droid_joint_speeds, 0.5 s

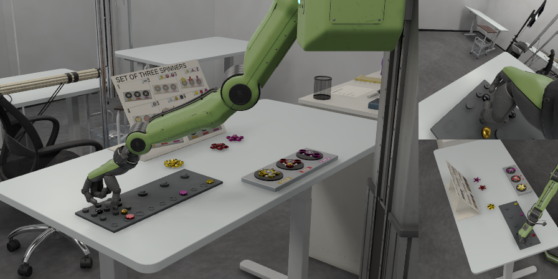R joints 24 8 43 -30 25, 592 -256 25, 5 12 -99, 92 -40 0, 13, tips 18 27 107, 17 67 108, 6 43 74, -10 40 66. Torso joints 907. Camera 283 1114 668, 2 -95 -32, -100 -2 0

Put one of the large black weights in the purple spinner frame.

[0.15, 0.00, -0.34, 0.20, -0.02, 0.87, 0.000, 0.000, 0.000, 0.000, 0.000, 0.000, 0.000, 0.000, 0.000, 0.000, 0.000, 0.000, 0.000]
